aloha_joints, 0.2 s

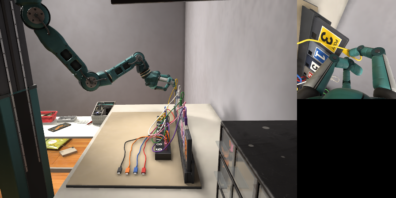R joints -40 28 89 -13 -90 26, 606 318 163, 92 18 -36, 35 6 93, 23, tips 0 28 105, 14 8 137, -14 8 138. Torso joints 731. Base. Camera 759 -858 436, -23 93 -27, 97 24 -3
[-0.693, 0.481, 1.545, -0.227, -1.568, 0.454, 0.15, 0.000, 0.028, 0.105, 0.014, 0.008, 0.137, -0.014, 0.008, 0.138, 0.731, 0.000, 0.000, 0.000]

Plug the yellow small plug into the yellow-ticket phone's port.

[-0.750, 0.370, 1.740, -0.258, -1.661, 0.480, 0.14, 0.000, 0.029, 0.103, 0.011, 0.007, 0.138, -0.012, 0.007, 0.138, 0.731, 0.000, 0.000, 0.000]
